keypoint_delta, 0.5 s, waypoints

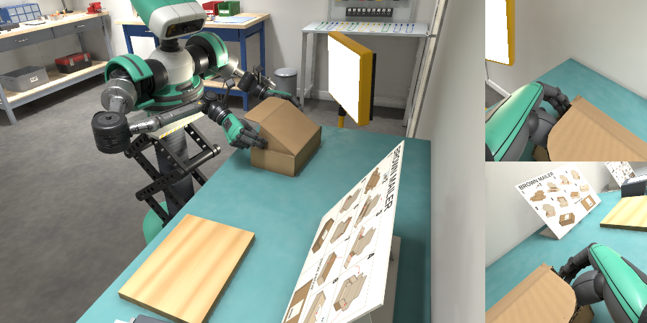R 35 515 950, 83 55 -3, -3 -1 -100, 2, tips 17 36 124, 24 55 127, 8 52 126, -10 42 56, -22 42 51. L 152 517 1127, 29 57 -77, -94 0 -35, 33, tips 15 -24 125, 23 -75 126, 6 -70 125, -10 -39 64, -22 -40 58. Base. Camera 616, -3 53 85, 100 5 0

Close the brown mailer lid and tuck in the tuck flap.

R501501500499500498500501507t499516494i497486495m498491495r500500500l500500500 L498496515488499501481499490t500499500i500509499m500500500r500499501l501500501 B500500500
